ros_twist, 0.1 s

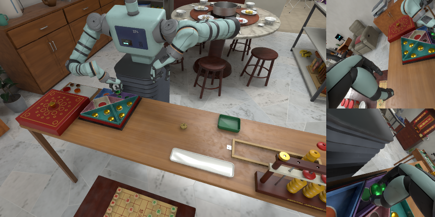R 324 -28 58, 0 0 -100, -49 87 0, 14, tips 13 20 104, 13 57 105, 5 37 55. L 457 295 302, 0 0 -100, -61 80 0, 23, tips 13 -14 104, 12 -65 105, 5 -36 62. Base. Camera 1030 500 727, -68 -23 -70, -32 95 -1

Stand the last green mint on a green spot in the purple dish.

right_twist: {linear: {x: 0.000, y: 0.001, z: -0.030}, angular: {x: 0.00, y: 0.00, z: 0.00}}
right_gripper: {position: 0.000}
right_thumb: {thumb_x: 0.000, thumb_y: 0.000, thumb_z: 0.000}
right_index: {index_x: 0.000, index_y: 0.000, index_z: 0.000}
right_middle: {middle_x: 0.000, middle_y: 0.000, middle_z: 0.000}
left_twist: {linear: {x: 0.000, y: 0.000, z: 0.000}, angular: {x: 0.00, y: 0.00, z: 0.00}}
left_gripper: {position: 0.023}
left_thumb: {thumb_x: 0.000, thumb_y: 0.000, thumb_z: 0.000}
left_index: {index_x: 0.000, index_y: 0.000, index_z: 0.000}
left_middle: {middle_x: 0.000, middle_y: 0.000, middle_z: 0.000}
cmd_vel: {linear: {x: 0.000, y: 0.000}, angular: {z: 0.00}}
